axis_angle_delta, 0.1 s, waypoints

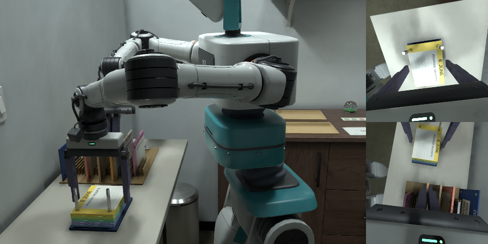R 422 -61 93, 8 33 -94, 97 -26 0, 5. L 448 126 50, 0 0 -100, 97 -26 0, 122. Base. Camera 360 1019 505, -14 -95 -29, -99 15 -3

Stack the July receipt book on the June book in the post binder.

right position: 0.0 0.0 2.8; rotation: 0.25 -0.95 -0.21 0.1; gripper: 0.0
left position: 0.0 0.0 2.2; rotation: -0.26 -0.96 0.10 0.4
base: 0.0 0.0 0.0
